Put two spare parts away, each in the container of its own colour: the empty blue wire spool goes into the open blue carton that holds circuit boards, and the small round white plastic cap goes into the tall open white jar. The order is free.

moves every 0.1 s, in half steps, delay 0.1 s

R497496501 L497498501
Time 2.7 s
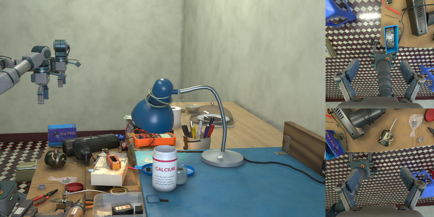C513 R369590665500600500511500401096e327570606 L365587759501600500511500401096e340567827

L508506501499502497500e499498502
L526520500500504494493e498490506
L548534500500504489500e494482508
L563548500498506484494e494476508
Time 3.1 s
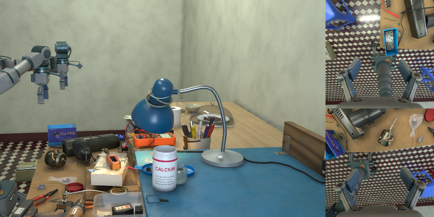C513 R369590665499600500511500401096e327570606 L371591758505600500508500400089e339565828

L572556500499508482500e499488502
L578560500500510480495e506512492
L581558499498510480500e507526488
L577558497498510480495
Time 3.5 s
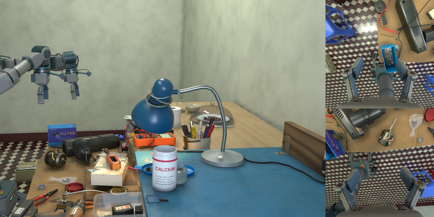C513 R369590665499600500511500401096e327570606 L389605758517598499502499400079e340565827

L577560497498510480500
L579560498498510480495
L577560497498508480500
L577560497500508478495
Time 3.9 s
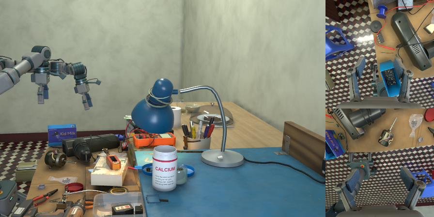C513 R369590665499600500511500401096e327570606 L407618757530595496494498400070e341573823

L577560497500510478500e508532471
L579558498498510478500e509530467
L575556497498510480500
L571554497498508480495
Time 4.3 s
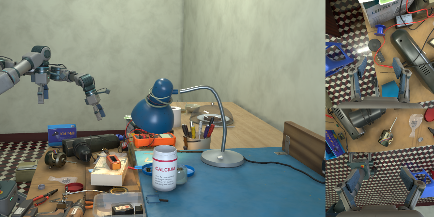C513 R368590665499600500511500401096e327570606 L424632756543590493487499401065e343580816

L559544499499506482500
L541530500499506487500
L522516500
hold
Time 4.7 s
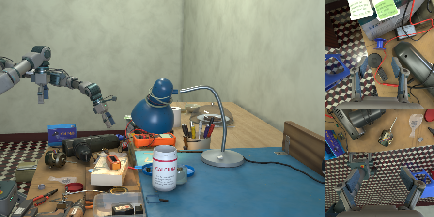C513 R369590665499600500511500401096e327570606 L434640756550586491483500401060e344585810

hold
hold
hold
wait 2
L496494500
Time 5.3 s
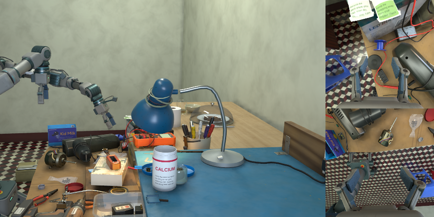C513 R369590665499600500511500401096e327570606 L434640756550586491483500401060e344585810

hold
hold
L497496503
hold
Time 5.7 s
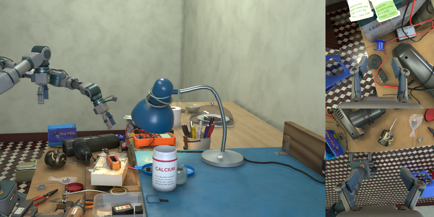C513 R369590665499600500511500401096e327570606 L434640756550586491483500401060e344585811

L497500501
L507516499
L519534497
L526546496501500498500
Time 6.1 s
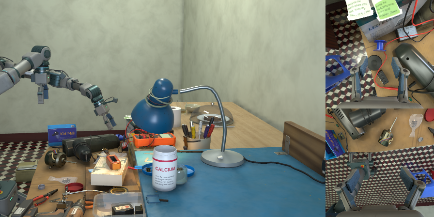C513 R368590665499600500511500401096e327570606 L436644755550586491483500401060e344587807

L528548496
L523544497
L520534498
L518528499
